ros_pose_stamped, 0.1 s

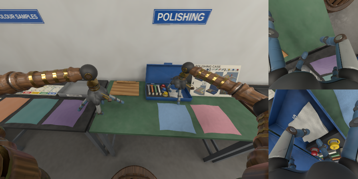R 775 -355 909, 20 1 -98, 1 100 1, 39, tips 0 -30 179, 146 0 158, 0 29 179, -146 0 158. L 503 245 978, 0 0 -100, -97 -25 0, 70, tips 0 45 179, 146 0 158, 0 -44 179, -146 0 158. Base. Camera 121 3 1493, 75 3 -66, 4 -100 0
right_pose: {position: {x: 0.7754, y: -0.3548, z: 0.9087}, orientation: {x: 0.003, y: 0.995, z: 0.003, w: 0.102}}
right_gripper: {position: 0.0393}
right_thumb: {thumb_x: 0.0000, thumb_y: -0.0297, thumb_z: 0.1785}
right_index: {index_x: 0.1457, index_y: 0.0000, index_z: 0.1576}
right_middle: {middle_x: -0.0001, middle_y: 0.0292, middle_z: 0.1787}
right_ring: {ring_x: -0.1456, ring_y: 0.0000, ring_z: 0.1580}
left_pose: {position: {x: 0.5027, y: 0.2447, z: 0.9782}, orientation: {x: -0.792, y: 0.611, z: -0.001, w: 0.001}}
left_gripper: {position: 0.0696}
left_thumb: {thumb_x: 0.0000, thumb_y: 0.0448, thumb_z: 0.1789}
left_index: {index_x: 0.1458, index_y: 0.0003, index_z: 0.1578}
left_middle: {middle_x: -0.0003, middle_y: -0.0444, middle_z: 0.1788}
left_ring: {ring_x: -0.1457, ring_y: -0.0002, ring_z: 0.1576}
base: {forward: 0.0000, left: 0.0000, turn_left: 0.000}

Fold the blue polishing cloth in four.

right_pose: {position: {x: 0.7695, y: -0.3550, z: 0.9337}, orientation: {x: 0.003, y: 0.995, z: 0.003, w: 0.102}}
right_gripper: {position: 0.0399}
right_thumb: {thumb_x: 0.0000, thumb_y: -0.0298, thumb_z: 0.1785}
right_index: {index_x: 0.1461, index_y: 0.0000, index_z: 0.1573}
right_middle: {middle_x: -0.0001, middle_y: 0.0298, middle_z: 0.1785}
right_ring: {ring_x: -0.1464, ring_y: 0.0000, ring_z: 0.1576}
left_gripper: {position: 0.0694}
left_thumb: {thumb_x: 0.0000, thumb_y: 0.0443, thumb_z: 0.1789}
left_index: {index_x: 0.1453, index_y: 0.0003, index_z: 0.1580}
left_middle: {middle_x: -0.0003, middle_y: -0.0446, middle_z: 0.1788}
left_ring: {ring_x: -0.1463, ring_y: -0.0002, ring_z: 0.1570}
base: {forward: 0.0000, left: -0.0001, turn_left: 0.000}
